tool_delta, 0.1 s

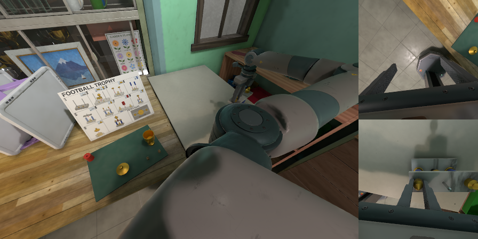R 370 509 610, 0 100 0, 86 0 51, 26. L -503 311 -172, 0 100 0, 23 0 97, 128. Base. Head -55 50. Camera 707, 0 76 65, 100 0 0

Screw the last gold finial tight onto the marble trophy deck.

R500501500500500574474 L500500500500500500500 B500500500
